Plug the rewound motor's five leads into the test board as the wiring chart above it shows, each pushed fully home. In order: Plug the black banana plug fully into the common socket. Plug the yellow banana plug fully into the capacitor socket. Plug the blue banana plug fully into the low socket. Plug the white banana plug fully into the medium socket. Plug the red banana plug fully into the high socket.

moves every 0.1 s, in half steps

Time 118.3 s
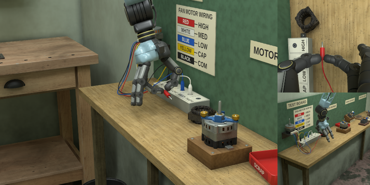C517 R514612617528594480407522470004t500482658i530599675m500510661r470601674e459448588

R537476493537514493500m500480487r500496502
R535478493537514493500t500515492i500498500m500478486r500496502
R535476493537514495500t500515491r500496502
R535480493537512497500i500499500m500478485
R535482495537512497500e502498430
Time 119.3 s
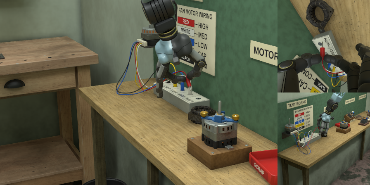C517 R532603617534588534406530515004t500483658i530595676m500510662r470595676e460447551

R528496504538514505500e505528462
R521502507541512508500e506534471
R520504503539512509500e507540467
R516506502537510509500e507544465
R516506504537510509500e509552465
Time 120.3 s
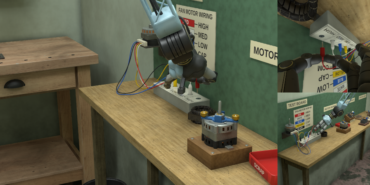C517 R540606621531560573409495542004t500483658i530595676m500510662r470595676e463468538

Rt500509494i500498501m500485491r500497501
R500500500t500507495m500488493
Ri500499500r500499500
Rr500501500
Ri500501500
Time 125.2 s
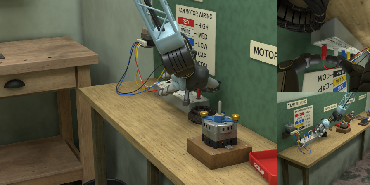C517 R543613623533557575408501539010t500481658i530625657m500515660r470625657e465479538

R498502500m500495500
R498506498t500504500m500499500
R498512498t500500499m500499499
R500516498t500504497i500498502m500492495r500498502
R500520500t500508494i500494505m500483490r500494505
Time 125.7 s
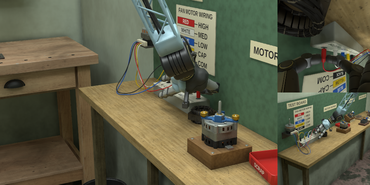C517 R543616622533557575408501539007t500483657i530624658m500514660r470624658e465480538

R500518502t500512493i500491508m500478487r500491508
R500518500i500492507m500479488r500492507
R500518500i500492506r500492506
R500516500i500492506m500480489r500492506
hold
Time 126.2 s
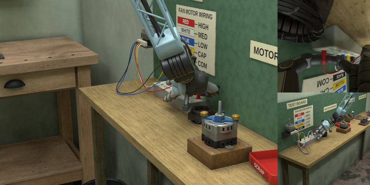C517 R543617623533557575408501539005t500484656i530609669m500513659r470609670e465483539

hold
R498506500
R498498500i500499500r500499500
hold
R500500500
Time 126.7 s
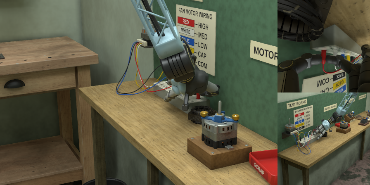C517 R543617623533557575408501539005t500484657i530607670m500513659r470607670e465482538

Rt500508496i500494503m500484492r500495503
Rt500504498i500492505m500490495r500492505
Rt500503499i500495503m500492497r500495503
R500500498t500501499i500502499m500497499r500502499
Rt500501500i500506496m500499500r500506496
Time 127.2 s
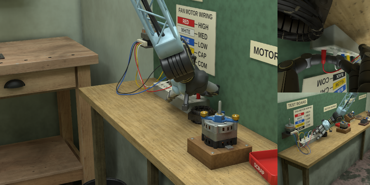C517 R543617622533557575408501539008t500483657i530603673m500514660r470603673e465482538

R498502498t500500499m500500499
R499502496t500500499i500503498m500500499
R494500487t500499499m500500499e496498485
R489496478t500497499m500502499e495494479
R486490468t500493500i500506496m500507500r500506496e492486473
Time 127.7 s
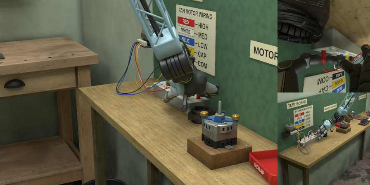C517 R541617619533557575408501539012t500481656i530607670m500516659r470607670e464481536

R483484459t500490501i500511492m500510500r500511492e490480468
R480474453t500488502i500513490m500512500r500513490e487468464
R477464444i500511492m500509500r500511492e483456461
R475456444t500495501i500508494r500507494e481448463
R477450446r500504497e480444467
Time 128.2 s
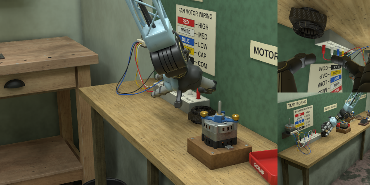C517 R535608605533557575408502539037t500469658i530624658m500529660r470623659e460472525

R482452457r500502498e483448477
R488460470e486458486
R494476487
Ri500500499r500504497
hold
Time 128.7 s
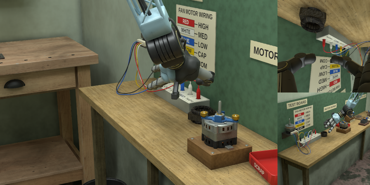C517 R533601600533557575408501539038t500468658i530623659m500529660r470623659e457462522

Ri500501499r500503497
Ri500503497
Ri500503497
Ri500505496
hold
hold
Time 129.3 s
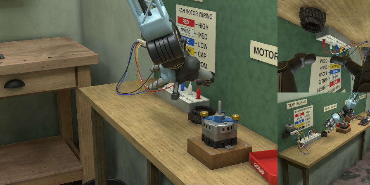C517 R533601600533557575408501539038t500468658i530622659m500529660r470625657e457463522

hold
Ri500502498
hold
hold
hold
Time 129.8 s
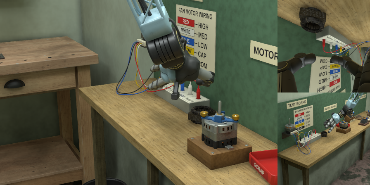C517 R533601600533557575408501539038t500468658i530623659m500529660r470625657e457463522

hold
hold
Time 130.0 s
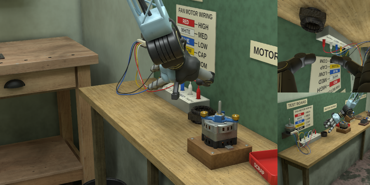C517 R533601600533557575408501539038t500468658i530623659m500529660r470625657e457463522

Ri500503497
done
